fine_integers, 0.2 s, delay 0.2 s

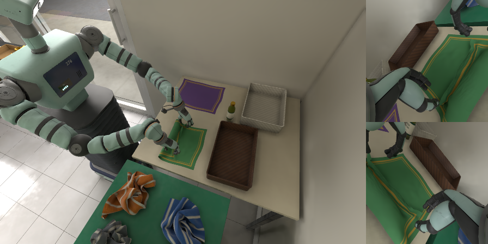R 609 -48 66, -18 -3 -98, 97 15 -19, 31, tips 13 17 104, 17 61 106, 3 61 105. L 610 131 65, -19 2 -98, -97 13 19, 31, tips 13 -17 104, 18 -61 105, 3 -61 105. Base. Camera 871 -389 838, -28 54 -79, 92 38 -7
60861,-4791,6550,-19669,-22830,2173,3085,1282,1738,10433,1737,6092,10557,314,6075,10521,61025,13065,6505,19828,-22604,-2157,3129,1286,-1733,10416,1781,-6137,10478,343,-6107,10509,0,0,0

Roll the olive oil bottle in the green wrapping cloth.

58248,-7961,9257,-20006,-23959,458,3100,1277,1699,10432,1733,6103,10556,294,6006,10521,59537,12208,8267,20699,-23222,-454,3127,1305,-1705,10401,1777,-6126,10478,347,-6099,10513,-10,-1,-1
